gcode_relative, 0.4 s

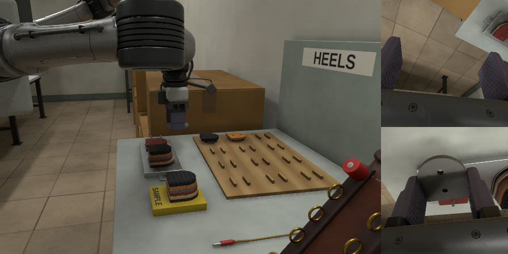R 425 -278 860, 0 0 -100, -27 -96 0, 50. L 447 -41 1083, 0 0 -100, 0 -100 0, 94. Base. Camera 63 -974 1091, 49 82 -30, 86 -51 0

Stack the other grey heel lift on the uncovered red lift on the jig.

T1 G91 G1 X-53.6 Y12.2 Z-13.0 A-0.1 B-0.3 C-2.2 S40.5
